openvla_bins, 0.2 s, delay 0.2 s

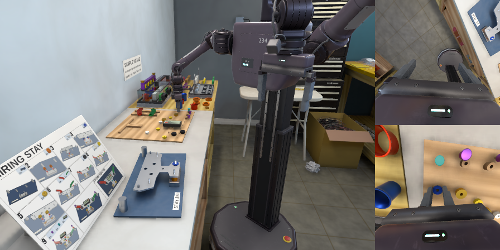R -60 -105 1674, 2 92 39, 4 39 -92, 25. L 247 -63 642, 2 92 39, -67 -28 69, 110. Base. Camera 1441, -2 -92 -39

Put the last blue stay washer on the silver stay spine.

126 137 94 128 128 128 0 128 128 128 128 128 128 255 128 128 128
